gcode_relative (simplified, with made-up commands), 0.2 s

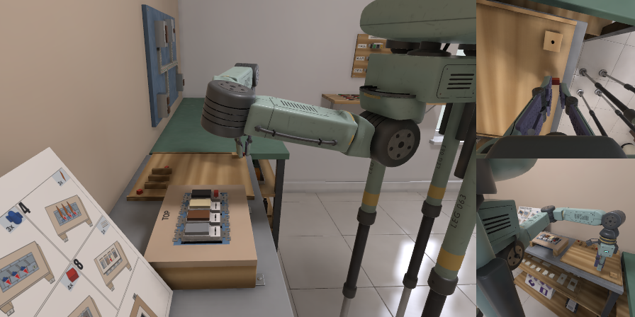R 454 -358 62, 1 0 -100, -100 -1 -1, 13. Base. Camera 700 553 405, -23 -90 -37, -97 23 2

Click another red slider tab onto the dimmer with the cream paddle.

G91 G1 X18.1 Y44.2 Z19.4 A-0.2 B0.4 C10.3 S8.1
